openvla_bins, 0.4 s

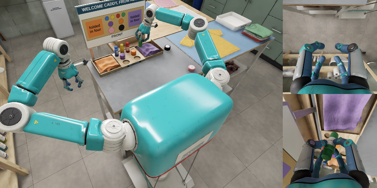R -6 -388 1123, -32 49 81, -23 79 -57, 22, tips 0 -18 123, 20 0 123, 0 18 123, -18 0 122. L -334 -47 787, -1 63 77, 97 19 -14, 40, tips 0 27 123, 27 0 123, 0 -27 123, -27 0 123. Base. Camera 747, 2 -63 -78

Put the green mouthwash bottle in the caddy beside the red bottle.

90 135 151 127 130 126 15 128 128 128 128 128 128 128 128 128 128 128 128 128 128 128 128 128 128 81 128 128 128 128 128 128 128 128 128 128 128 128 128 128 128
